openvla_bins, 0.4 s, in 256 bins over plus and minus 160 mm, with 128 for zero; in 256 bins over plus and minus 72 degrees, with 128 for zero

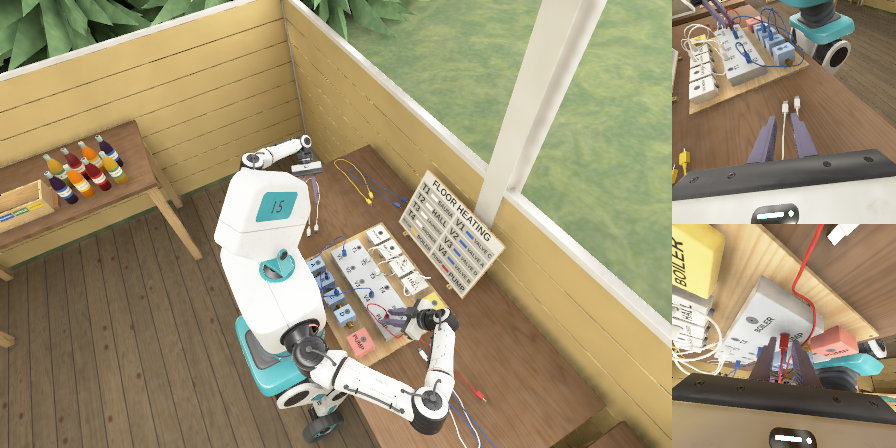R 188 328 1370, -54 15 83, -52 71 -47, 29. L -104 -98 1700, 16 99 5, -99 16 -1, 27. Base. Camera 1383, -8 -59 -80

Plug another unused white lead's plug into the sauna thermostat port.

129 128 127 128 128 128 59 128 129 128 128 128 128 59 128 128 128
